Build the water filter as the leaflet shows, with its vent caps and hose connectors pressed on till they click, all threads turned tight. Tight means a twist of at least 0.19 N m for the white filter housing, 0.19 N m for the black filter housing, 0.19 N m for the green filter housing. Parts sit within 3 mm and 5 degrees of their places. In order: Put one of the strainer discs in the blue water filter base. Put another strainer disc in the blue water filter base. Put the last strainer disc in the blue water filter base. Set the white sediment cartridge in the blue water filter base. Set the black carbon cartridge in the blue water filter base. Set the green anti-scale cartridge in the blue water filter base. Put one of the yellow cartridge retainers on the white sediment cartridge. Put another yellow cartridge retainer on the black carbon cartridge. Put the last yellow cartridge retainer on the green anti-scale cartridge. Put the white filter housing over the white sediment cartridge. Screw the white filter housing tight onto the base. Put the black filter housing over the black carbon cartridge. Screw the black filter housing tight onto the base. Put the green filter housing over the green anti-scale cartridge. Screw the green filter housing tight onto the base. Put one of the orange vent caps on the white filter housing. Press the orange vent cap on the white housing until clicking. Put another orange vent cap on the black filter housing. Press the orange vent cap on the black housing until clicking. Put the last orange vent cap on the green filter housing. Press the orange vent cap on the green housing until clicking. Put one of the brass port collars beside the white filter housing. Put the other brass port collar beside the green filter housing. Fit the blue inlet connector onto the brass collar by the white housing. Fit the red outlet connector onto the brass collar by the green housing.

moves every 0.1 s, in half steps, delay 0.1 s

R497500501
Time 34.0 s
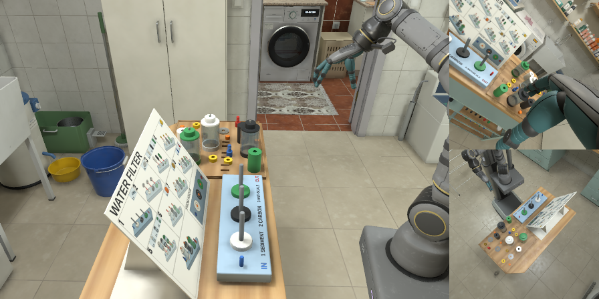C533 R577591470500600500402500519080t513490603i518589604m503590605e625574399

B501497501
B505490503
B511480507
R498502505 B518469510
B523459513
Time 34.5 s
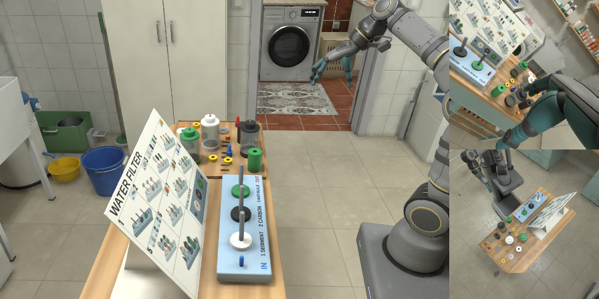C533 R575590474500600500402500518080t513490603i518589604m503590605e624574403

B528451515
B531445518
B534441520
B535438521
B536437520
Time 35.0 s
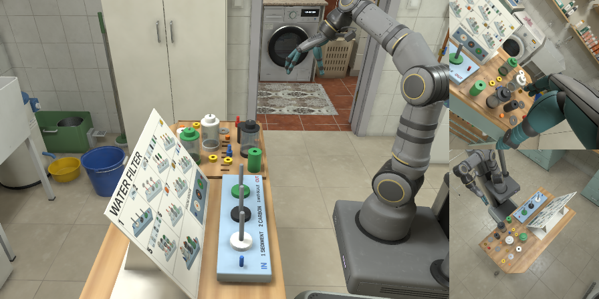C533 R560591498500600500401500512080t513490603i518589604m503590605e614574428

B535438520
B534441519
B531445518
B527452516
B522460513
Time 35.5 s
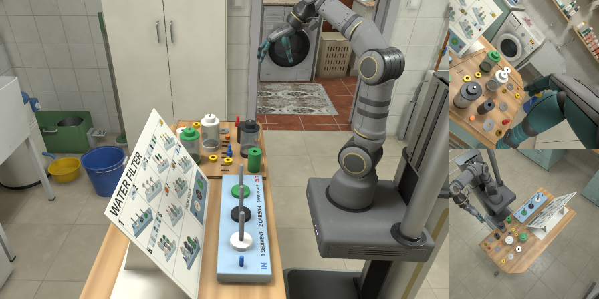C533 R541591525500600500400500505080t513490603i518589604m503590605e600574459

B517470510
B511480506
B505491503
hold
hold
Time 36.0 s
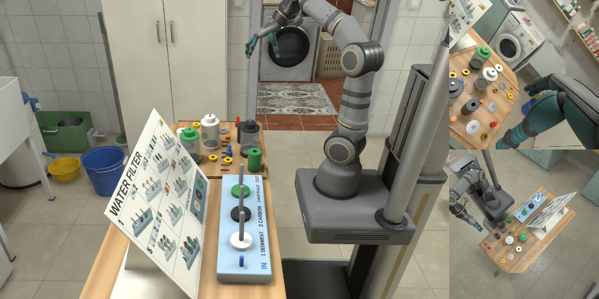C533 R534591535500600500400500503080t513490603i518589604m503590605e593574473

hold
hold
hold
Ri499500500m500496500
Ri498500500m500476497
Ri496500500m501455480
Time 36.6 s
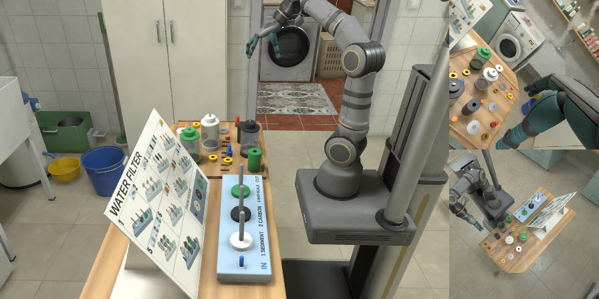C533 R534591534500600500400500503080t513490603i517589604m503587605e593574473

Ri496500500m501455466
Rm501473462
Rm501490476
hold
Rm500499496
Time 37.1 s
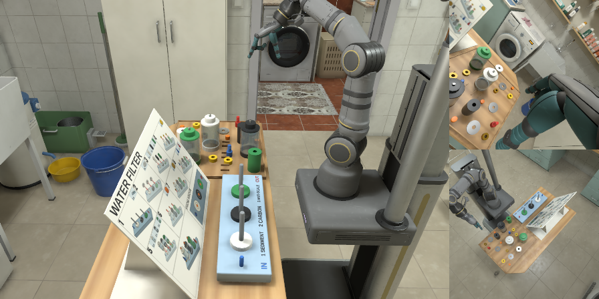C533 R534591534500600500400500503060t513490603i513588604m505537564e593574473

R497500501t500502501i500498501
R490504502t500507501i500493499m500500499
R482512505498500499500t500510498i500488494
R468536507496500500500t500512494i500488490
R456562511494500499500i499496494
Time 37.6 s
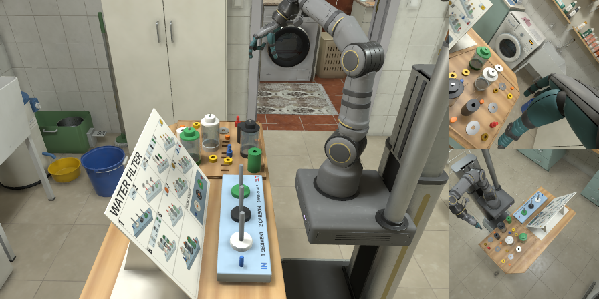C533 R533591535500600500400500503048t512496603i513576602m505537562e593574473

R443590514491500500500i500498495
R433614516488502501500t497498492
R431628517485502500500i500499498
R428638518482502501500t499499492i500498499
R431640517480502500500t500507501i501489498m500500498
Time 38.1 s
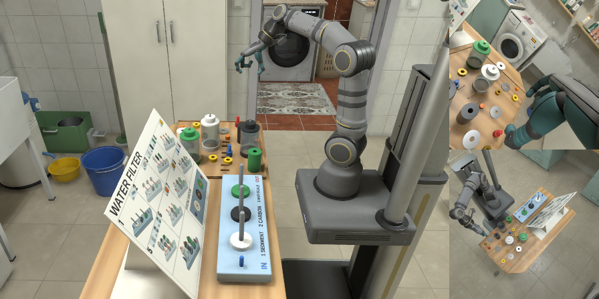C533 R522610537500600493400500503035t514507597i513572595m505537562e588574476

R431644517478504501500t500499499i500501500m500500501
R433644516478504501500t499498497m500500501
R435646517478504501500t499496496i499506501m500500501
R438646516479502502500
R442644517481502502500
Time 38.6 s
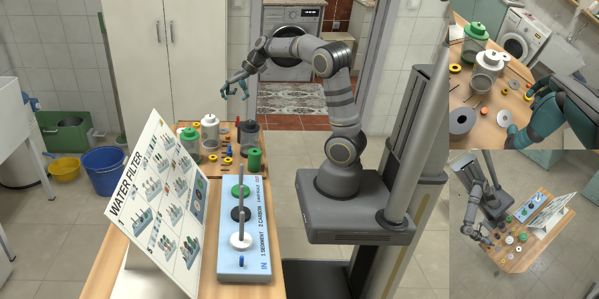C533 R509637540499598478400501505035t513507594i513572595m505537563e576578484

R449634514486502502500
R457620511488502501500
R471596506
R481572502
R490544502
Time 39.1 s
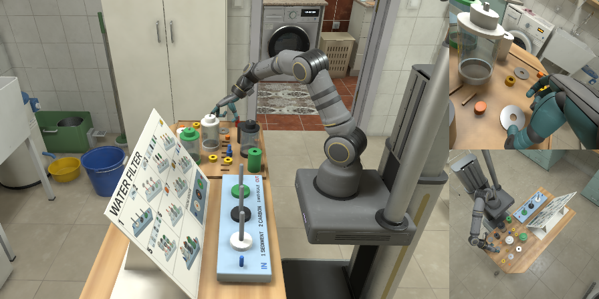C533 R501660542498595470400500506036t513506594i513572595m505537563e564587495

hold
R497510501
hold
hold
hold
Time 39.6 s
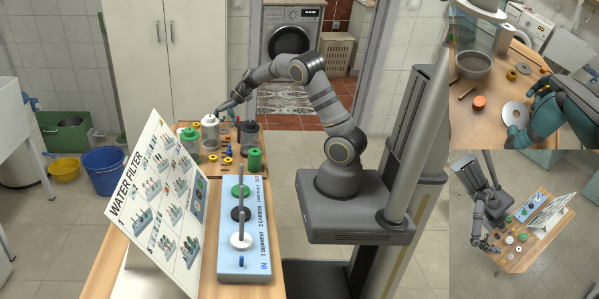C533 R500665542498595470400500506036t513506594i513572595m505537563e563589497

R500504500
R500508500
R500514500
R498518499
R498520499
R498518499
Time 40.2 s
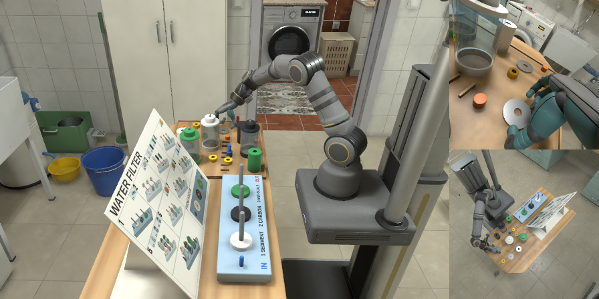C533 R500667542498595469400500506036t513506594i513572595m505537563e562589497

R500514500
R500510500t500502498i500497497
R500508500t500505497i500495497
R500506500
R500506500t501505498i501496499
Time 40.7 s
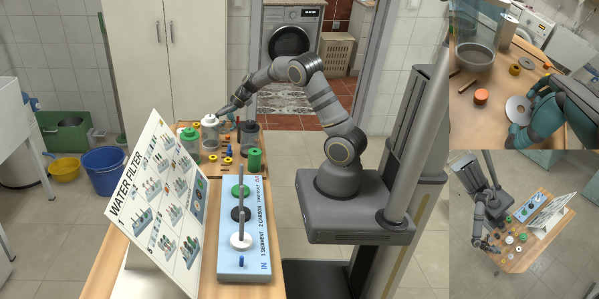C533 R500669542498595470400500506031t513509592i513569592m505537563e562590498

R500506500
Rt501506499i501495499
R500506500t500501500i500499500
Rt499504500i500496499m500500499
Rm500500497
hold
R498502499m500500497
R497494501
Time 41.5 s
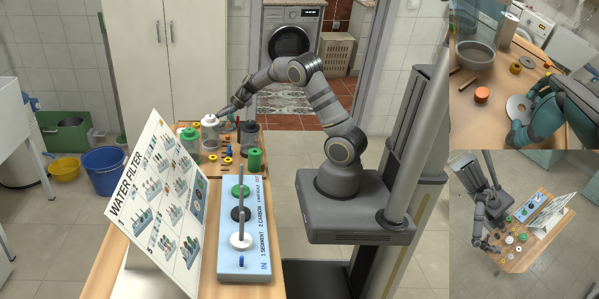C533 R500670542498595470400500506025t513513590i513566591m505537560e561590498

R498482499
R500460500
R500438500t501504499i501496499m500500499
R498410499
R495388496t501506499i501495499m500500498
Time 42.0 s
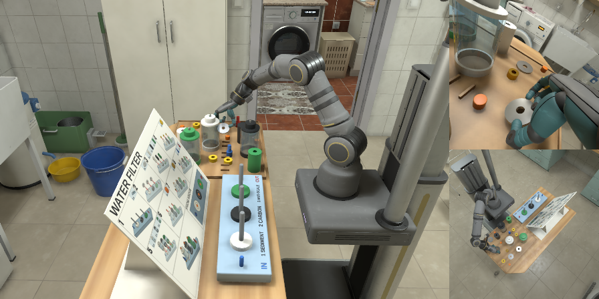C533 R500664542498595470400500506025t513514591i513565591m505537558e563589497

R488370483497500501500t500504499i500496499m500500497
R476364465497498501500
R463372441t500505499i500495499m500500498
R451384418498496499500i501494499m500501498
R443404399t500507498i501493498
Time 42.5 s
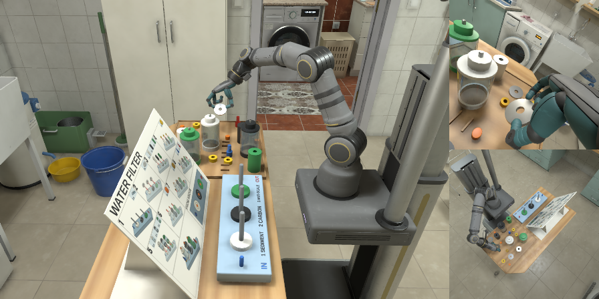C533 R496641537498595469400500505025t513514591i513565591m505537555e567584491

R440418385498496499500t500508498i501492498m500501498
R441436374498496499500t500509498i501491498
R445446365497496501500t500510497i501490497
R449458360497494501500t501510498
R456464355497494501500
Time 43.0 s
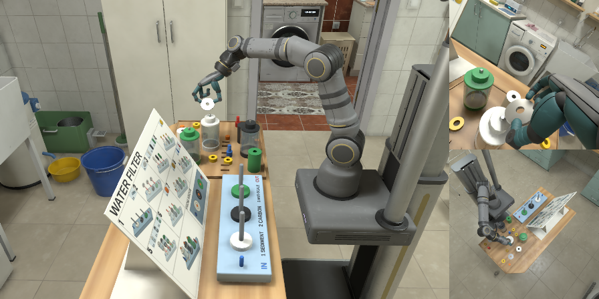C533 R485627515499595468400500503025t513514591i513565592m505538553e570579482

R463472354498494499500
R470476350497494501500
R478482347497494501500
R485486346497494501500
R494492345498494499500
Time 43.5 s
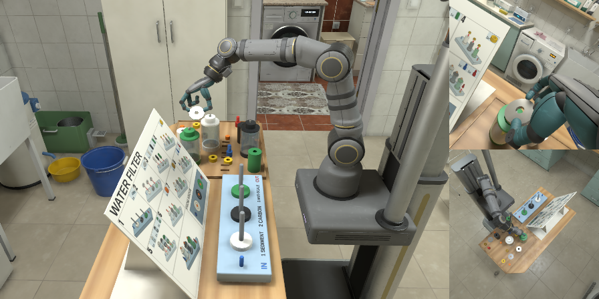C533 R479622487500594467400500499025t514514591i513565592m505538553e575576474

R500494346498494499500
R508498348497492501500
R515500346497492501500
R525504349
R531506349498494499500
